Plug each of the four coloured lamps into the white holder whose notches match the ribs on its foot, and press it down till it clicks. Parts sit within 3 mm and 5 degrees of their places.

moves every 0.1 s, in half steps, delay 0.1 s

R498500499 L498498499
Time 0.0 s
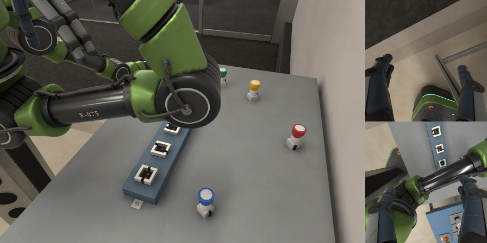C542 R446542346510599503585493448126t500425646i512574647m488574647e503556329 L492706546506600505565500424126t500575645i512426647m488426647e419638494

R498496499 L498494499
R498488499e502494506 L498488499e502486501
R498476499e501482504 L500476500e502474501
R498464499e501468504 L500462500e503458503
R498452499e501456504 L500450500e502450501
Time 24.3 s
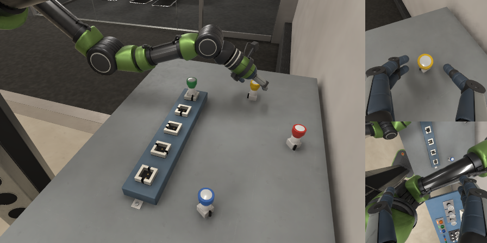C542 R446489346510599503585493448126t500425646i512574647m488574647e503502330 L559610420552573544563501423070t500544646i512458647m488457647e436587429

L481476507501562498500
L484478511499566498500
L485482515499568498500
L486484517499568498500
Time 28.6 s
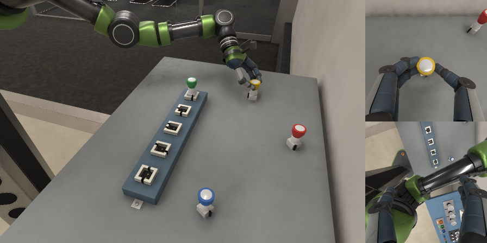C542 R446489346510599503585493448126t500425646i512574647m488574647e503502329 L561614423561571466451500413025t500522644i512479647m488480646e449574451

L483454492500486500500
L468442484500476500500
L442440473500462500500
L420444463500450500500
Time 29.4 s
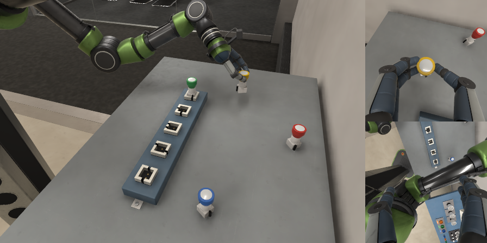C542 R446489346510599503585493448126t500425646i512574647m488574647e503502329 L546601416569572491486501401025t500522644i512479647m488480646e430594442

L399484452498428501500
L399486452498428501500
L399486452500428500500
L398486450500428500500
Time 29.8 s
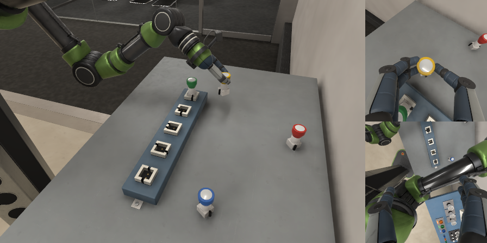C542 R446489346510599503585493448126t500425646i512574647m488574647e503502330 L532599410567573515521501402025t500522644i512480647m488480646e416602433

L396486449498428501500
L391490448498430501500
L392500450498434501500
L399510452500442500500
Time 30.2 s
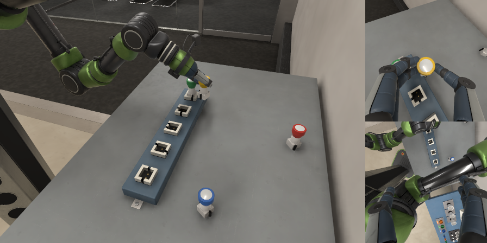C542 R446489346510599503585493448126t500425646i512574647m488574647e503502330 L513596401553573542562500422025t500522644i512479647m488480646e409604424

L425520465500456500500
L455524480501470502500
L479520492
hold
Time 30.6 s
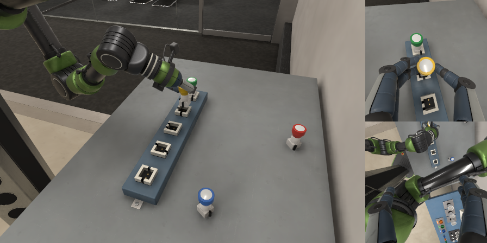C542 R446489346510599503585493448126t500425646i512574647m488574647e503502330 L499599394540573555581500441025t500522644i512479647m488480646e405604418

L496504499500498500500
L496500501
hold
hold
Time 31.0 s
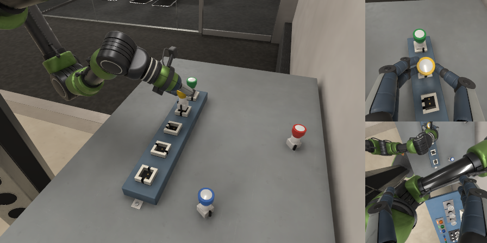C542 R446489346510599503585493448126t500425646i512574647m488574647e503502330 L498601394538574556583501444025t500522644i512479647m488480646e405604418

L499500502
L499504502
L499510504501498502500
L499512504
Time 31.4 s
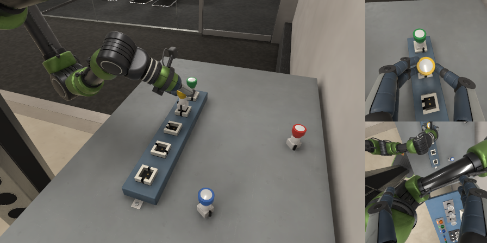C542 R446489346510599503585493448126t500425646i512574647m488574647e503502330 L499601394538574556583501444025t500522644i512479647m488480646e405604418

L499514502
L498514501
L496514501
L496512501
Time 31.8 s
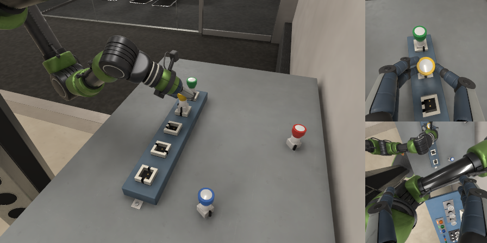C542 R446489346510599503585493448126t500425646i512574647m488574647e503502330 L499603394536574557583501445025t500522644i512479647m488480646e404605419

L496510501
hold
hold
Lt500471487i500528488m500526488
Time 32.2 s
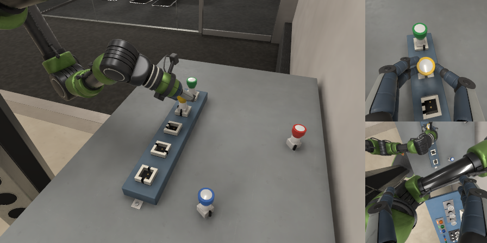C542 R446489346510599503585493448126t500425646i512574647m488574647e503502330 L499605394536574557583501445025t500522644i512480647m488480646e404605419

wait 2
L498504501
L498512501
L498518501
L496522501
L497522503
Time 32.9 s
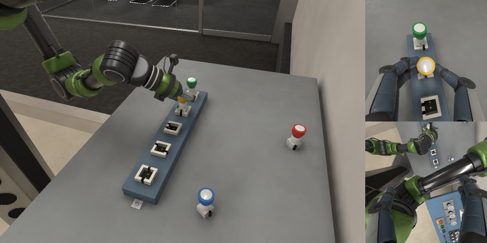C542 R446489346510599503585493448126t500425646i512574647m488574647e503502330 L499606394537573557583501445025t500522644i512480647m488481646e403605419

L497520503t500470486i500527489m500524490
L496510501
L496500501
L497494503
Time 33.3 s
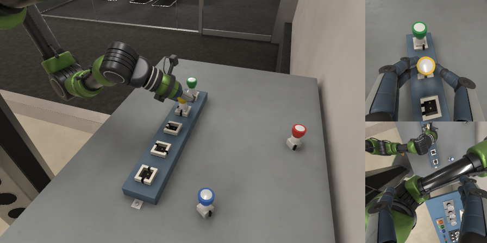C542 R446489346510599503585493448126t500425646i512574647m488574647e503503330 L499606394537573557583500445024t500522644i512480647m488481646e403605419

L497488503
hold
hold
L496490501
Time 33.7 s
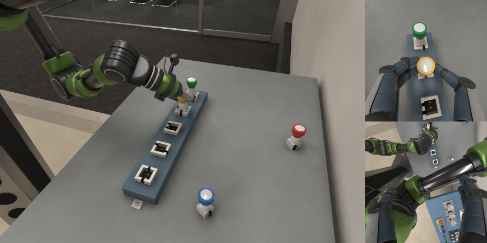C542 R446489346510599503585493448126t500425646i512574647m488574647e503502330 L499606394536574557583501445025t500522644i512479647m488480646e403605419

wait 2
L496494501t500477490i500521492m500519492
L496496501t500492498i500507498m500507498
Lt500501500i500499500m500499500
Lt500502500i500498500m500498500
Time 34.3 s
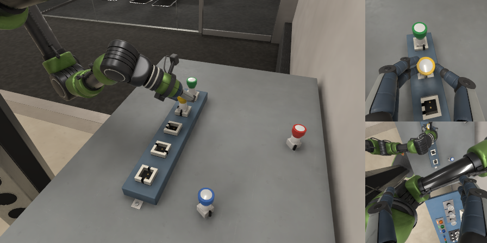C542 R446489346510599503585493448126t500425646i512574647m488574647e503502330 L499606394536574557583501445026t500523644i512479647m488480647e403605419

L498498501t500502500i500497500m500497500
L498498499t500503500i500496500m500496500
L494492493t500513500i500487499m500486499
L490478493t500521500i500480499m500479499
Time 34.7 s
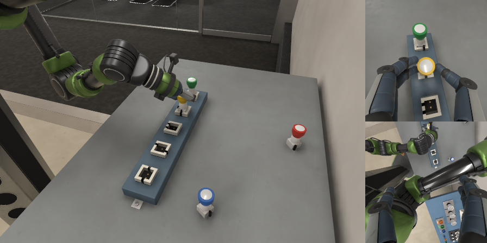C542 R446489346510599503585493448126t500425646i512574647m488574647e503502330 L499605394537574557583501445033t500526645i512476647m488476647e404605419

L495458504502502499500t500516501m500483500
L507442525502506499500
L528448561502510499500i500496500
L546464593502516499500
